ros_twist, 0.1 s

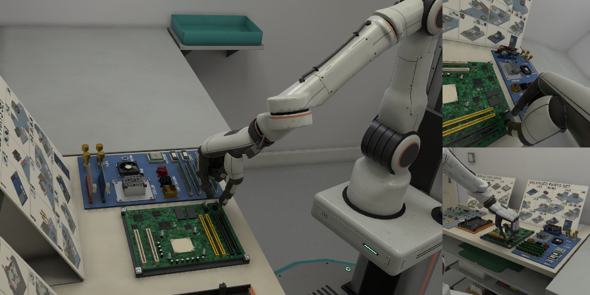R 512 -128 56, 0 0 -100, 35 -94 0, 4, tips 22 48 177, 22 85 178, 8 62 105, -14 57 94, -31 55 85. Base. Camera 1209 690 791, -56 -66 -49, -80 60 11

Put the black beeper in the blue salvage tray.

twist: {linear: {x: -0.008, y: 0.006, z: -0.054}, angular: {x: 0.00, y: 0.00, z: 0.00}}
gripper: {position: 0.004}
thumb: {thumb_x: 0.000, thumb_y: 0.000, thumb_z: 0.000}
index: {index_x: 0.000, index_y: 0.000, index_z: 0.000}
middle: {middle_x: 0.000, middle_y: 0.000, middle_z: 0.000}
ring: {ring_x: 0.000, ring_y: 0.000, ring_z: 0.000}
little: {little_x: 0.000, little_y: 0.000, little_z: 0.000}
cmd_vel: {linear: {x: 0.000, y: 0.000}, angular: {z: 0.00}}
